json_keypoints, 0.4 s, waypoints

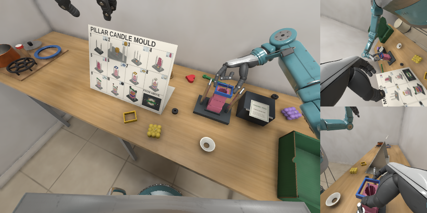R 507 -240 154, -60 30 -74, 44 90 0, 37, tips 16 11 124, 16 82 125, 6 45 63. L 451 152 419, 46 -3 -89, 7 100 0, 54, tips 15 -12 124, 21 -81 125, 4 -82 125. Base. Head 2 54. Camera 145 2 520, 58 2 -81, 3 -100 0
{"right": {"points": [578.9, -276.5, 242.7, 494.1, -266.1, 153.7, 519.4, -214.9, 153.9], "thumb": [15.9, 11.3, 124.3], "index": [16.2, 82.1, 125.2], "middle": [6.4, 44.8, 62.8]}, "left": {"points": [395.9, 155.6, 525.8, 453.6, 188.7, 419.3, 448.2, 115.3, 419.1], "thumb": [15.2, -12.4, 124.3], "index": [20.9, -80.6, 125.1], "middle": [3.7, -81.5, 125.0]}, "base": [0.0, 0.0, 0.000], "head": [0.028, 0.951]}

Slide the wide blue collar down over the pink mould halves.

{"right": {"points": [581.0, -276.9, 209.6, 498.9, -259.2, 121.4, 517.4, -221.6, 121.6], "thumb": [18.4, 49.1, 114.4], "index": [19.3, 44.9, 115.3], "middle": [6.4, 44.9, 62.8]}, "left": {"points": [396.0, 155.6, 525.8, 453.7, 188.7, 419.3, 448.4, 115.3, 419.1], "thumb": [15.3, -12.5, 124.3], "index": [20.9, -80.4, 125.2], "middle": [3.8, -81.3, 124.9]}, "base": [0.0, 0.1, 0.000]}
